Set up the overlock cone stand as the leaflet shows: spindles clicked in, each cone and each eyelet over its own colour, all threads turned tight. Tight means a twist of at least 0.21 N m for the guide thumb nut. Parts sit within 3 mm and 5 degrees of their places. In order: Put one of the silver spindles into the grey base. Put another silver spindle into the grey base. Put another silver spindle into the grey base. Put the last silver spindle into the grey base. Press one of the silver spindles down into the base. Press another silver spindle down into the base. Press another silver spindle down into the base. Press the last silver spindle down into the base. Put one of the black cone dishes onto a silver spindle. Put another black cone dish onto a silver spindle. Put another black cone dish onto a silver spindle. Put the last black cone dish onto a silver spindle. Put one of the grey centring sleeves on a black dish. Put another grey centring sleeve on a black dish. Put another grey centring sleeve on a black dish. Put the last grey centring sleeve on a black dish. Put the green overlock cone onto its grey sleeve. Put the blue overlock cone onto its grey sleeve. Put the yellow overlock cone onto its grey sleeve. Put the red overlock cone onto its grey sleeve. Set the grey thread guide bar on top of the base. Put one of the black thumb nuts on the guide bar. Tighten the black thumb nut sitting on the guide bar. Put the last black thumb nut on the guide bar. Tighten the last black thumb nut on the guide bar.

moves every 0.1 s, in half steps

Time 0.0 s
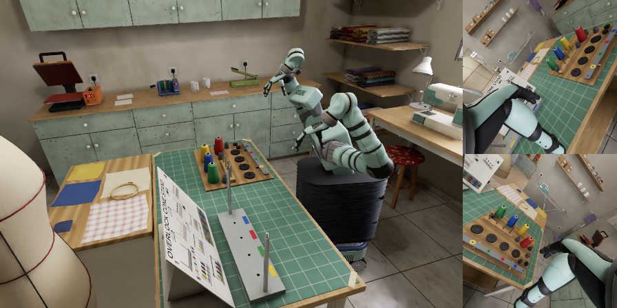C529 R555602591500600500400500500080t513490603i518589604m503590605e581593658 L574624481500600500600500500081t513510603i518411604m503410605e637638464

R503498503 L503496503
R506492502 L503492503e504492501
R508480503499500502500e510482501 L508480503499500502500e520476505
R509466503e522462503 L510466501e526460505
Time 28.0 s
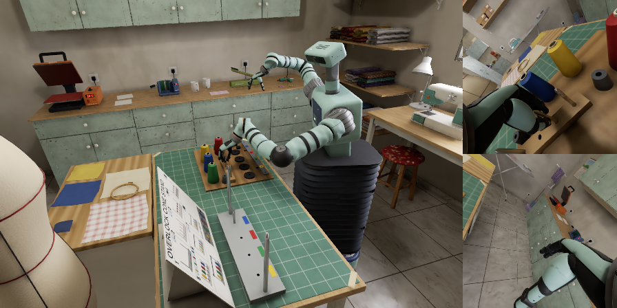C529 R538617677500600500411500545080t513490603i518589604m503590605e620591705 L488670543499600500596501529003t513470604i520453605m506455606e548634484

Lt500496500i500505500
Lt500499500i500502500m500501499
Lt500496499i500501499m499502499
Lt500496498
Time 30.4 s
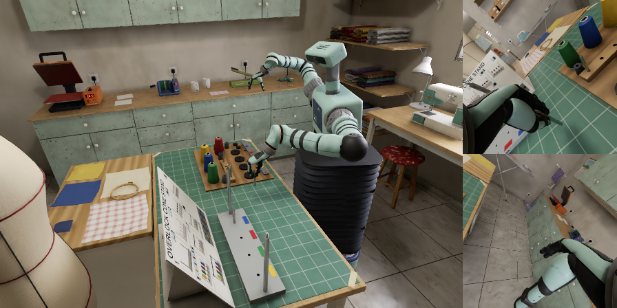C529 R538617676500600500411500545080t513490603i518589604m503590605e620591705 L520657487500600500596500528000t512468604i520455605m505458605e597605442

L529496402
L519496401
L508496398
L495496398
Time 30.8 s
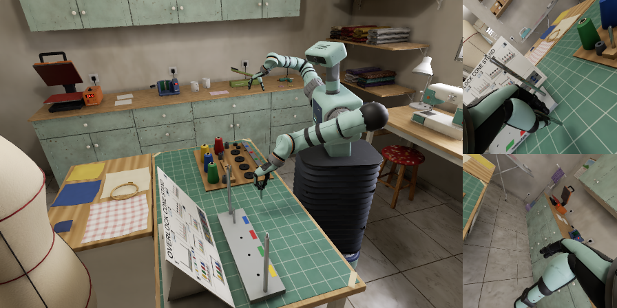C529 R538617677500600500411500545080t513490603i518589604m503590605e620591705 L525657462500600500596500528000t512468604i520455605m505458605e610581448

L480496400
L464496404
L452498410
L444500414
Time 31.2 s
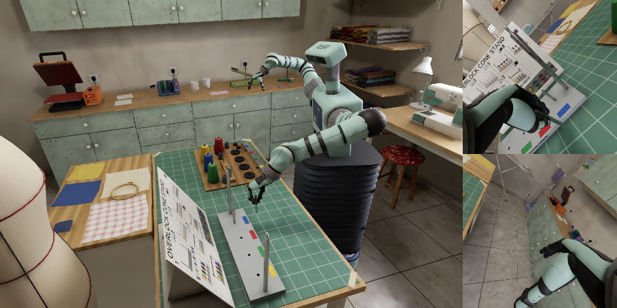C529 R538617676500600500411500545080t513490603i518589604m503590605e620591705 L516657441500600500596500528000t512468604i520455605m505458605e609585446

L441502419
L443510424
L447518432
L462524453
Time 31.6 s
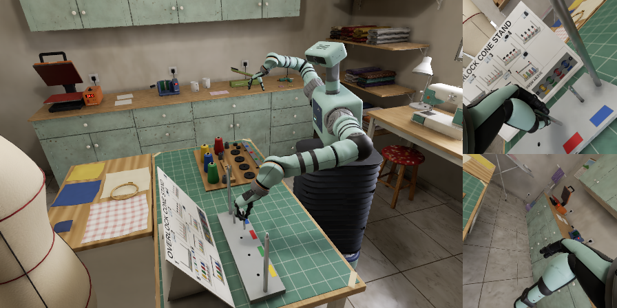C529 R538617676500600500411500545080t513490603i518589604m503590605e620591705 L506660426500600501596500528000t512468604i520455605m505458605e600604441

L480524477
L493512494
hold
L501496502
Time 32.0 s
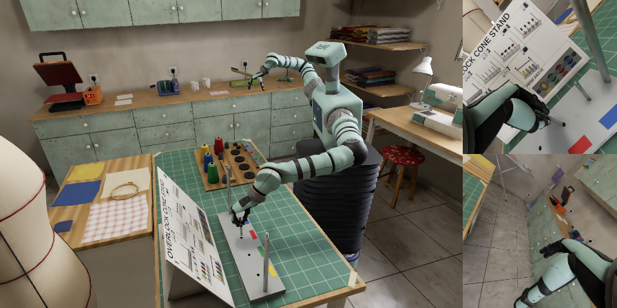C529 R538617676500600501411500545080t513490603i518589604m503590605e620591705 L503664422500600500596500529000t512468604i520455605m505458605e597609441

hold
L501498502
hold
hold
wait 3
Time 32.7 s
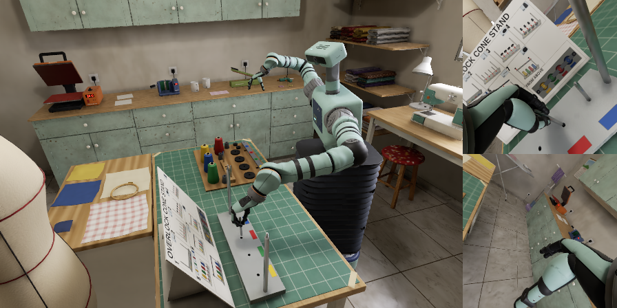C529 R538617676500600501411500545080t513490603i518589604m503590605e620591705 L503664422500600500596500529000t512468604i520455605m505458605e597609441

L501494502
hold
L503496503
hold
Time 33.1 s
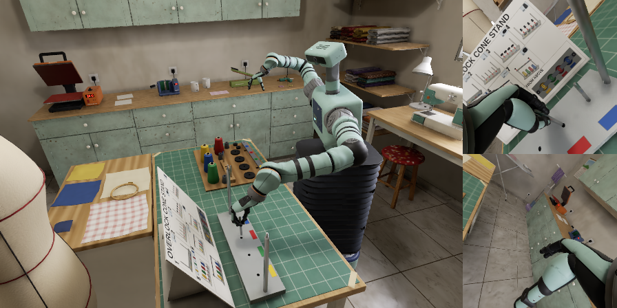C529 R538617676500600501411500545080t513490603i518589604m503590605e620591705 L503664423500600500596500529000t512468604i520455605m505458605e597609441

hold
L502504499
L501510498
L500510500
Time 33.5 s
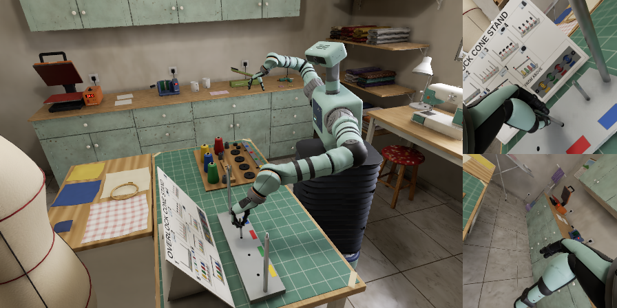C529 R538617676500600501411500545080t513490603i518589604m503590605e620591705 L503665422500600500596500529000t512468604i520455605m505458605e597610441

L502508501
L504508499
L504508501
L504506501
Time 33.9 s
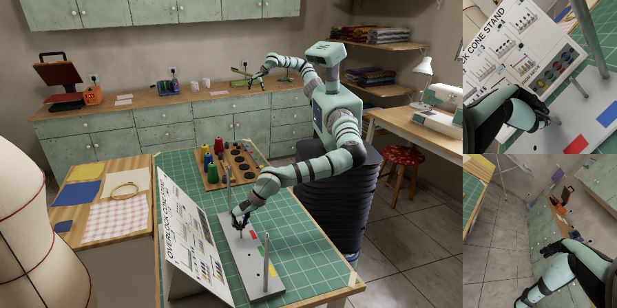C529 R538617676500600501411500545080t513490603i518589604m503590605e620591705 L503668422500600500596500529000t512468604i520455605m505458605e597611441

L504506501
L504502501
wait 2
Lt501498499i500502499
Lt500499500i500501500
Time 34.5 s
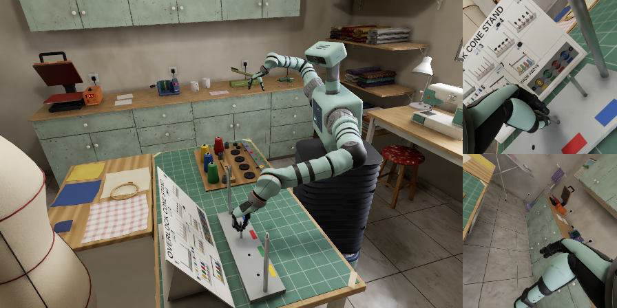C529 R538617676500600501411500545080t513490603i518589604m503590605e620591705 L503669422500600500596500529000t512468604i520454605m505458605e597611441

Lt500501500i500499500m500499500
Lt500502500i500498500m500498500
Lt500503500i500498500m500497500
Lt500503500i500497500m500496500
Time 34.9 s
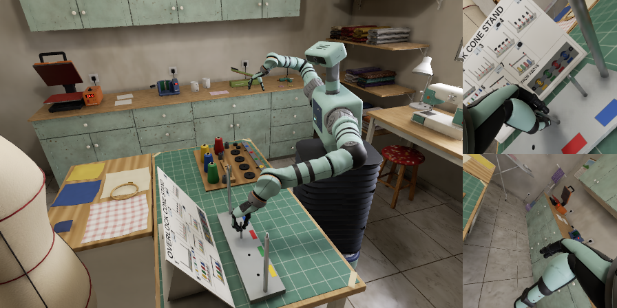C529 R538617676500600501411500545080t513490603i518589604m503590605e620591705 L503669422500600500596500529003t512470604i520453605m505457605e597611441

Lt500508500i500492500m500488500
Lt500508500i500491500m500488500
Lm500490500
hold
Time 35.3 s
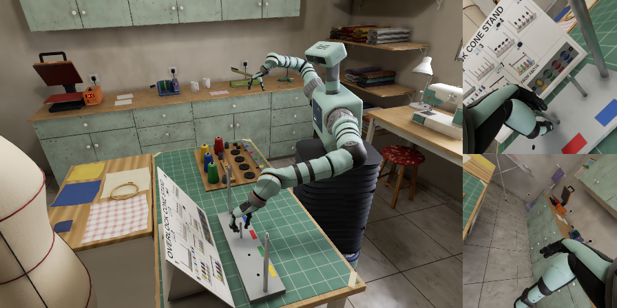C529 R538617676500600501411500545080t513490603i518589604m503590605e620591705 L503669422500600500596500529021t512478604i520444605m505444605e597611441

hold
hold
L504486501
L504466501m501500500
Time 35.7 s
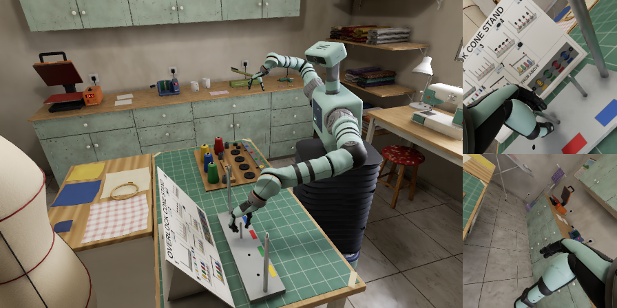C529 R538617676500600501411500545080t513490603i518589604m503590605e620591705 L503668422500600500596500529024t512479604i520443606m505442605e597611441

L507440512t501498500i499502500
L512420529t501495499i499503499m500501499
L521420548t500499500i500501500m499500500
L531436572t500497500i500502500m500502500
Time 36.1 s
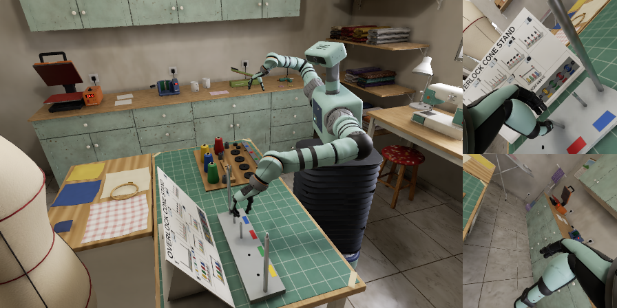C529 R538617676500600501411500545080t513490603i518589604m503590605e620591705 L505654428500600500596500529020t513476604i520445605m505443604e601601442

L538460589t500498500i500501500m500501500
L539482599
L531494605t500501500i500499500m500501500
L520498608
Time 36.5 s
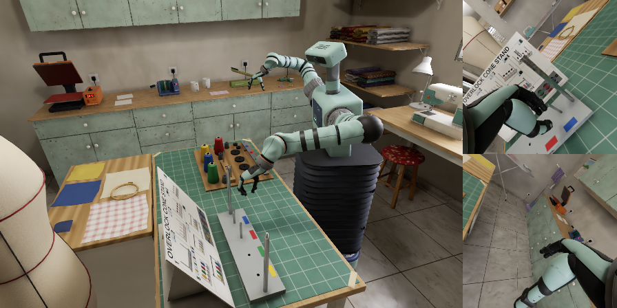C529 R538617677500600501411500545080t513490603i518589604m503590605e620591705 L512649450500600499596501529018t513475604i520446605m505444605e607589444

L509500609
L499502608t500501500
L490500608e442576493
L485498606
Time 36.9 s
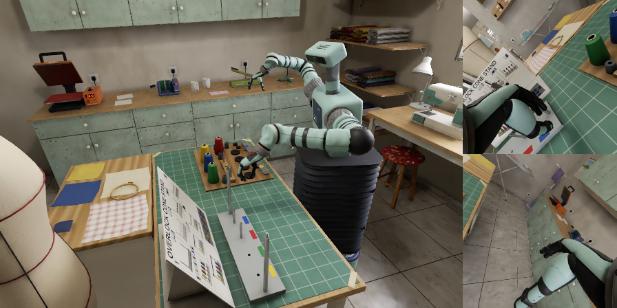C529 R538617677500600501411500545080t513490603i518589604m503590605e620591705 L512649470500600500596500529019t513476604i520445605m505445605e599601442

L480498607
L478498606
L475498605
L473498605
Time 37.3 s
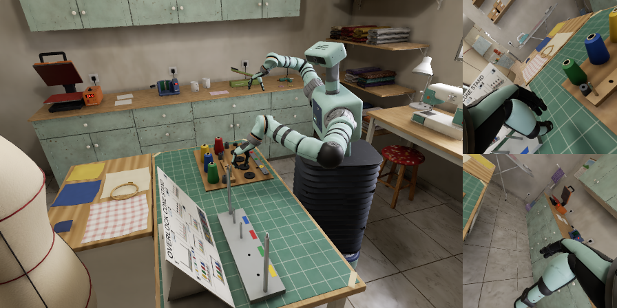C529 R538617677500600501411500545080t513490603i518589604m503590605e620591705 L505649497500600500596500529019t513477604i520445605m505445605e578615448

L471500604
L469500601
L468500601
L468500601
